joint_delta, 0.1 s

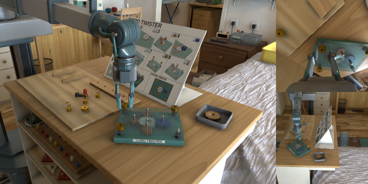R joints -5 85 178 178 0 -85 46, 861 67 61, 0 0 -100, 67 75 0, 23. Torso joints 675. Base. Camera 1342 -390 430, -61 66 -44, 73 69 2

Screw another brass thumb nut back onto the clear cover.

R500499500500500499865494 B500500500
